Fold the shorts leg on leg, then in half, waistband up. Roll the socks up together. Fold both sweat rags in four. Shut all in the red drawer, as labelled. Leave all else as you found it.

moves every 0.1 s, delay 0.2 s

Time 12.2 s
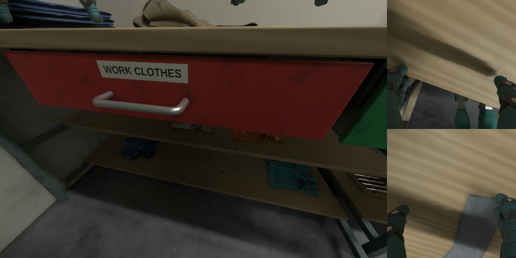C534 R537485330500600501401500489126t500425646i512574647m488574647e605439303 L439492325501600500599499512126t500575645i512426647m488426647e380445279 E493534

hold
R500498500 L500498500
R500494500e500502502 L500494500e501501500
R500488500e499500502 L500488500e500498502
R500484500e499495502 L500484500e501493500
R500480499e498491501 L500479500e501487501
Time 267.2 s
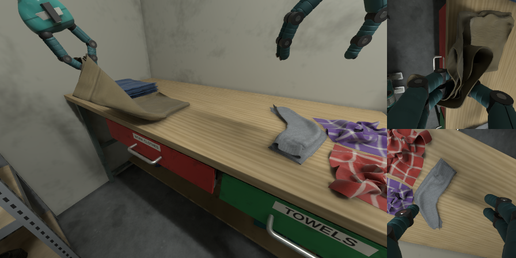C530 R557501323503598517402500518099t500441645i512558647m488557647e577468246 L424512355521593531553462576000t500518645i512502646m488501646e364459280 E535530

L487500480
L489500483
L492500488499500500500
L496499494498500500500
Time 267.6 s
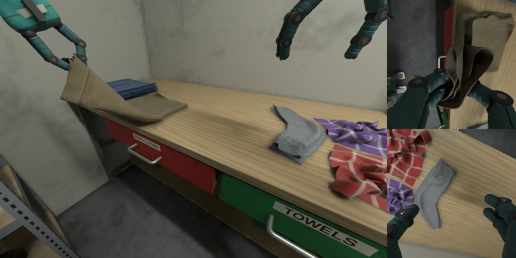C530 R557501323503598517402500518099t500441645i512558647m488557647e577468246 L420512348521593531553462576000t500518645i512502646m488501646e360464273 E535530

L501498500497500501500
L505498507497500503500
L508497512496500503500
L510496517496500503500
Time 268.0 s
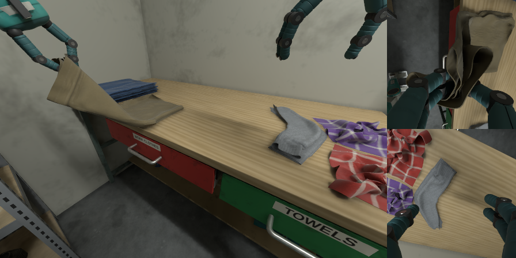C530 R557501323503598517402500518099t500441645i512558647m488557647e577468246 L418512346520593529553464577000t500518645i512502646m488501646e359465271 E535530

L512495520496500503500
L514495521496500503500
L514496521496500503500
L513497520496500503500
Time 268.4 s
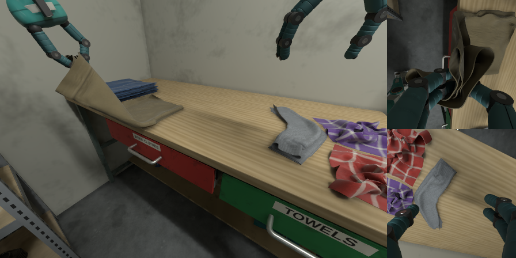C530 R557501323503598517402500518099t500441645i512558647m488557647e577468246 L422511352516596523554472579000t500518645i512502646m488501646e365458281 E535530

L513498519496500503500
L512499518496500503500
L511500517496500503500
L511500516495500503500
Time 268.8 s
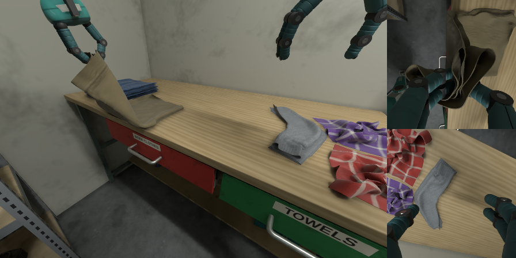C530 R557501323503598517402500518099t500441645i512558647m488557647e577468246 L428509361511598517556480581000t500517645i512502646m488501646e377447291 E535530

L511500516495500503500
L511500517496500503500
L511501517496500503500
L511501517496500503500
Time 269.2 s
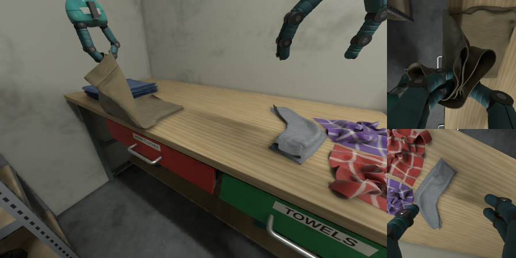C530 R557501323503598517402500518099t500441645i512558647m488557647e577468246 L433510369506599508556490582000t500517645i512502646m488501646e395437301 E535530

L511501516496499503500
L509501513496499503500
L506501509497500502500
L503501505
